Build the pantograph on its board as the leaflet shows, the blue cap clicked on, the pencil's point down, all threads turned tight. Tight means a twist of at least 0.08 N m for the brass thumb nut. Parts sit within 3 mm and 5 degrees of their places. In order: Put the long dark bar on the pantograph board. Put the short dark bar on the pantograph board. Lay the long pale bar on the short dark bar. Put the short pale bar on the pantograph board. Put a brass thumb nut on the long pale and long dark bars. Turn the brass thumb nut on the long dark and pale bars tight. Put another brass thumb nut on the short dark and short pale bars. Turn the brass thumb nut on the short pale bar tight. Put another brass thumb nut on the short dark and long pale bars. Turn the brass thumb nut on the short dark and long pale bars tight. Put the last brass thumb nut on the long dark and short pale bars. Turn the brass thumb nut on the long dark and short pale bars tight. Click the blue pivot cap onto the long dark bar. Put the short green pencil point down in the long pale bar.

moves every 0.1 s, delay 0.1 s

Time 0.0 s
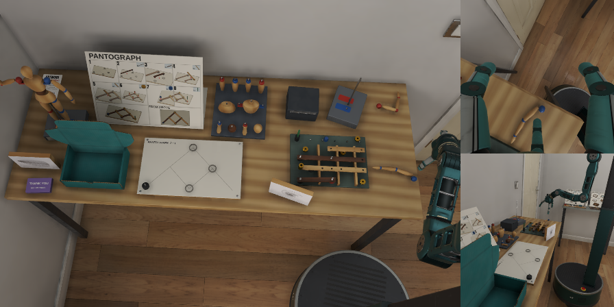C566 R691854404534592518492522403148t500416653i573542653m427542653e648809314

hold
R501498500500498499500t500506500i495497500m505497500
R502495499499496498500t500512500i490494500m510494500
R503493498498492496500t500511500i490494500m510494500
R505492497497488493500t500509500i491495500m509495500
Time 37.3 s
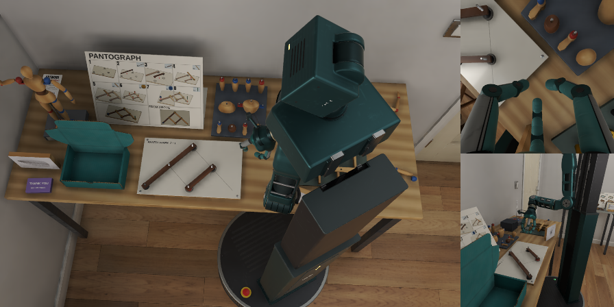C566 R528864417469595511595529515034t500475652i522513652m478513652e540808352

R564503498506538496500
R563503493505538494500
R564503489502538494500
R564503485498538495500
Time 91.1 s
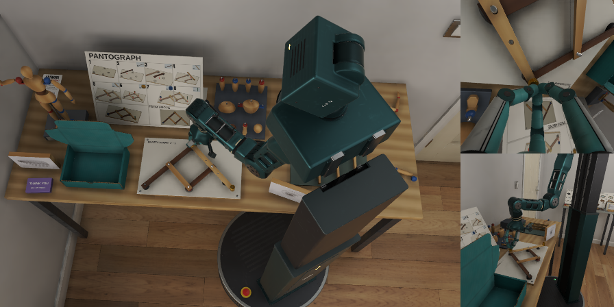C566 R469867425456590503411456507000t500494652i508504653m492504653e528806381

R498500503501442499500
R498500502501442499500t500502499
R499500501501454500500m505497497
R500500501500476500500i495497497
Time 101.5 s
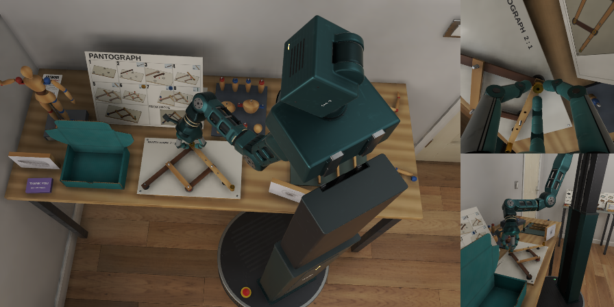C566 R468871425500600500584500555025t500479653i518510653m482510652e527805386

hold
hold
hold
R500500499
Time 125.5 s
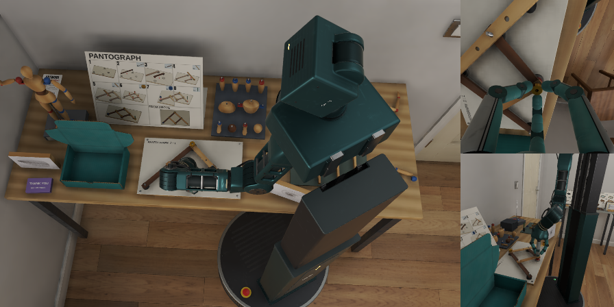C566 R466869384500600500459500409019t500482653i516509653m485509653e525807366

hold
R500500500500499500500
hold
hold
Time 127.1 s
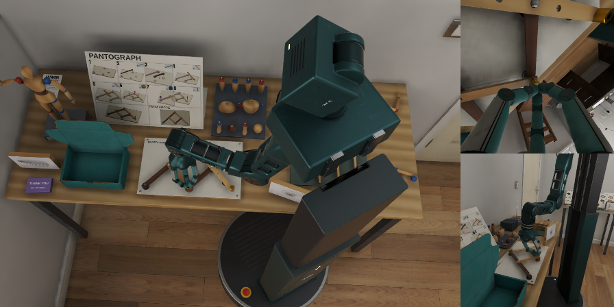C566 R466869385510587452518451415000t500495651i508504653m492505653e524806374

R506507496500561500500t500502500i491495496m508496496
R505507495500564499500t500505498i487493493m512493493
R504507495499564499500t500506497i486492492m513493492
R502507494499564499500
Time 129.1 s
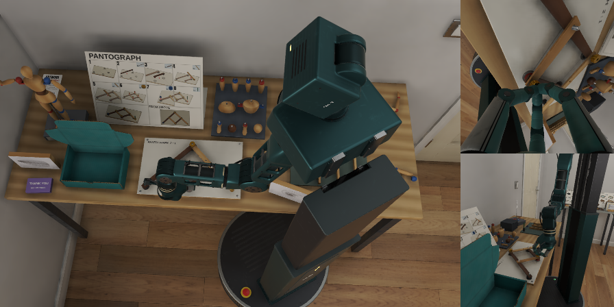C566 R465869383538587532566451556000t500496650i507504653m493504653e520805368

R502503505500549500500
R502497503500524500500
R503495500501493500500
R502496497501464500500t500507497m512493493
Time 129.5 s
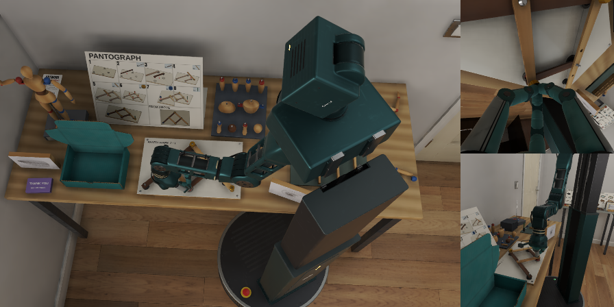C566 R465869384549587502587451505000t500494651i507504653m493504653e517804371

R503498495501447500500
R503499495501442500500
R503500497500441500500
R503500498500441500500
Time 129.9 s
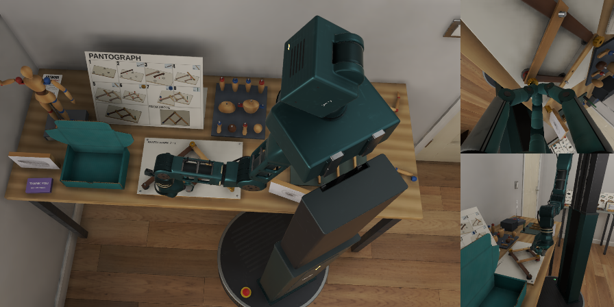C566 R466867383538587532568451555000t500494652i507504653m493504653e522806368

R504500500500441500500
R504500500500441499500t500502499i494497497m505497497
R504501500500441499500t500501499
R504501501500441500500m505497497
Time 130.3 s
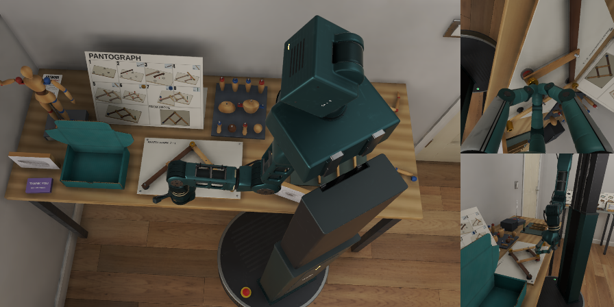C566 R466867383502587549505451587000t500494652i507504653m493504653e532808366

R503500502501441500500i494497497m505497497
R502500503501441500500
R502500503501441499500
R502501503501441499500
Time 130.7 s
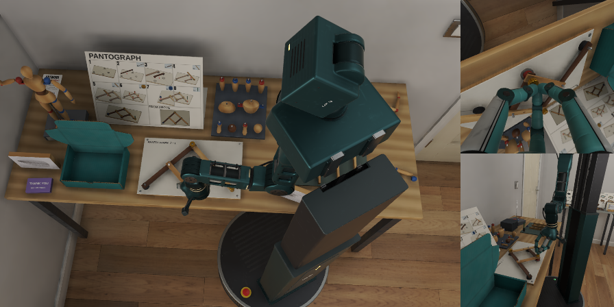C566 R467867384464587535439450561000t500493652i507504653m493504653e542809366

R500500503501441500500
R500501503500441500500i495497497
R499500503501441499500
R499500504501441499500
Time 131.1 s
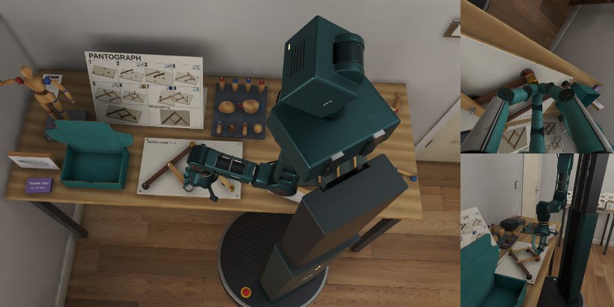C566 R467867384450587497414450496000t500493652i507504653m493504653e544809366

R497500503501441500500
R497500502501441500500t500501499
R497500502501441500500
R497500501501441500500
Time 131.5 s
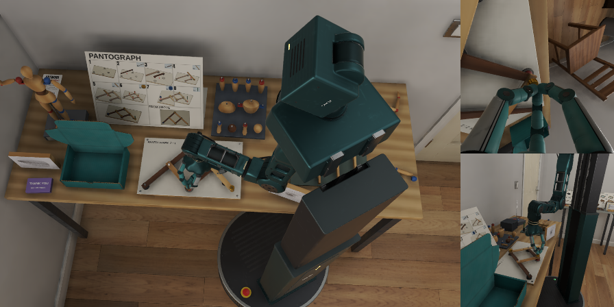C566 R466868384469587461445450433000t500493652i507504653m493504653e536808369

R498500501501455500500
R499500500501478500500
hold
R501500500500500500500
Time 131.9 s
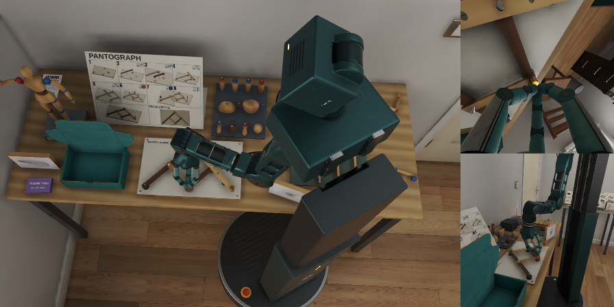C566 R466868385496587451494451413000t500493651i507504653m493504653e528807372

hold
hold
R500504500
R500511499
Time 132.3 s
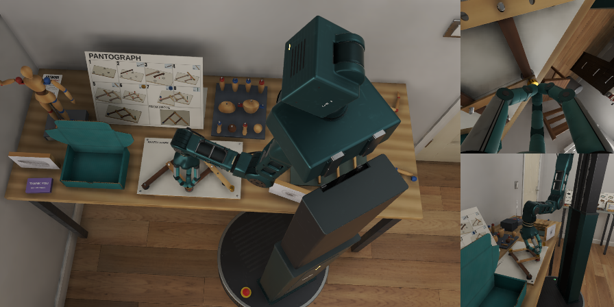C566 R466868385496587451494451413000t500493651i507504653m493504653e528807372

R501511499500514500500
R503507498500537500500
R504506497500554500500t500503499i490494494m509495495
R503506496499559500500t500504499i489493493m511494494
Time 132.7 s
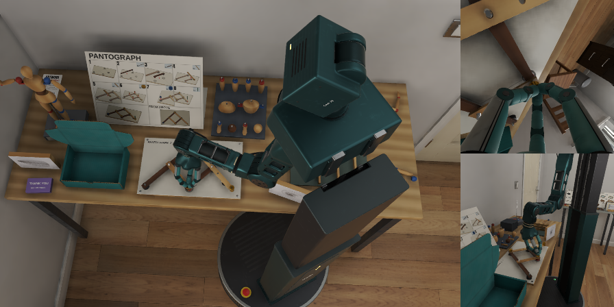C566 R466869385485587453476451416000t500495650i508504653m492504653e531808372

R502506495499560499500t500505498i488493492m512493493
R501506495499560499500i487492492
R501506495499560499500t500505498
R500506495499560499500t500506498i486492492m513493493
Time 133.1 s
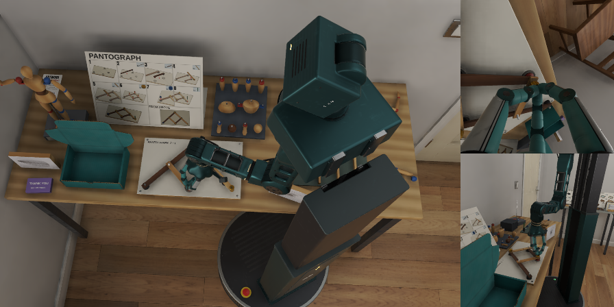C566 R467869384455587479422450462000t500495650i507504653m493504653e541809367

R499506496499560499500
R498506496499560500500
R497506497498560500500
R497506498498559500500
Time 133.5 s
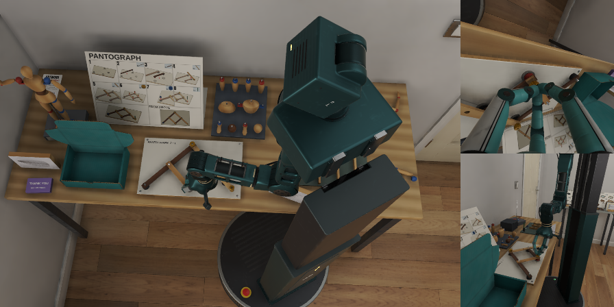C566 R467869383454586520420449533000t500496650i507504653m493504653e544809366

R497507499498560499500
R497507499498560499500
R497507500498559500500
R497507501498559500500
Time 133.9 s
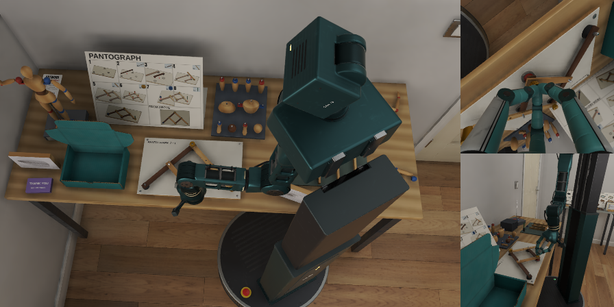C566 R466869383483586548471449581000t500495650i507504653m493504653e536808366

R497507502498560500500
R498507503499560500500
R499507504499559500500
R500507504499560501500
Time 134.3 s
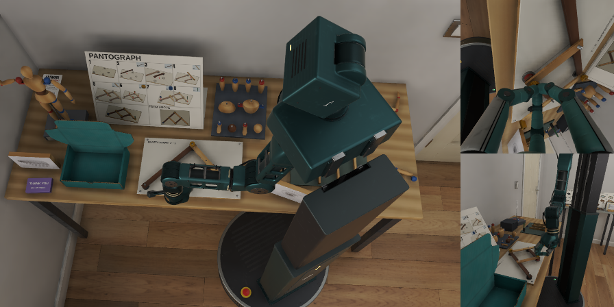C566 R465869383524587544541450576000t500495650i507504653m493504653e524807367

R501507505499560501500
R501507505499559500500
R502503503499545500500
R503497501500523500500
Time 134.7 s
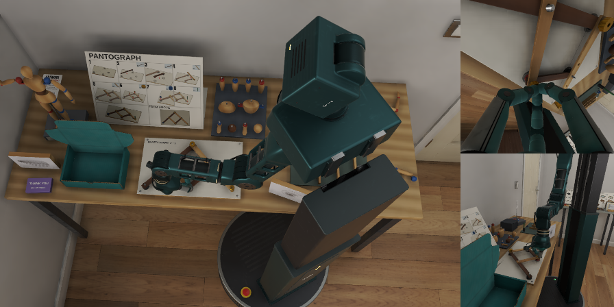C566 R465869384548587512584451521000t500495650i507504653m493504653e517804370

R503494499501492500500
R502495497501464500500i487493492m512493493
R502498495500447500500
R503500495500441500500m512493492
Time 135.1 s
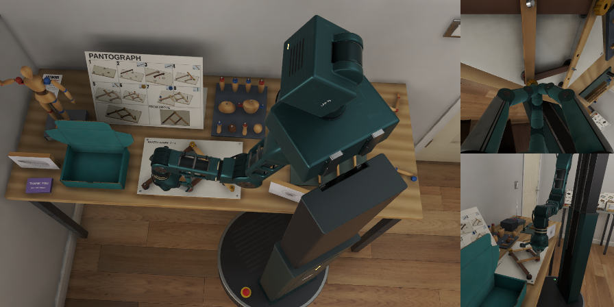C566 R466868384547587513584451523000t500494651i507504653m493504653e518805370

R503500497500441500500
R503501498500441500500
R503501499500441499500
R504500500500441499500t500504499i491495495m508495496
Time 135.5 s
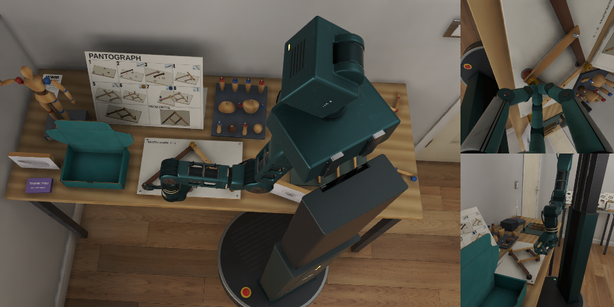C566 R466868383522587544539451578000t500494651i507504653m493504653e526807367

R504500501500441500500t500501500i495497497m504497498
R504500501500441500500m504498497
R503500502501441500500t500501499m505497497
R502500503501441500500
